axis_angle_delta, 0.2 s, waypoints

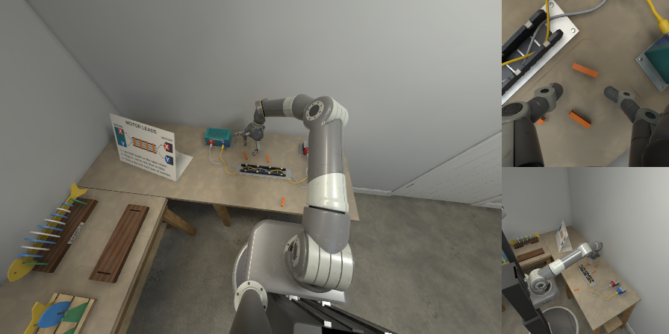R 654 269 867, -17 23 -96, 69 72 5, 64, tips 0 -47 176, 30 126 156, 0 40 179, -30 127 155. Base. Camera 8 167 1693, 52 8 -85, 15 -99 0

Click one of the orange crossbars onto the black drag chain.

position: 0.1 -0.3 0.2; rotation: -0.50 -0.52 0.69 2.9; gripper: 6.4; thumb: 0.0 0.0 0.0; index: 0.0 0.0 0.0; middle: 0.0 0.0 0.0; ring: 0.0 0.1 -0.1
base: 0.0 0.0 0.0
